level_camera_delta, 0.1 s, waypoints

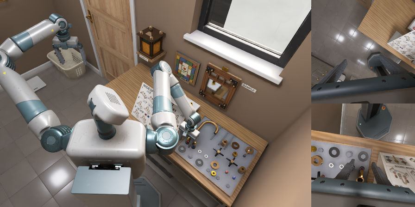R 227 1184 615, -6 100 -7, -74 1 67, 68. L -492 765 942, 0 100 0, 100 0 -2, 128. Base. Camera 1279, 2 78 63, 100 -2 0

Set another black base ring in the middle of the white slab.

R490543486500500500500 L500500500500500500500 B500500500
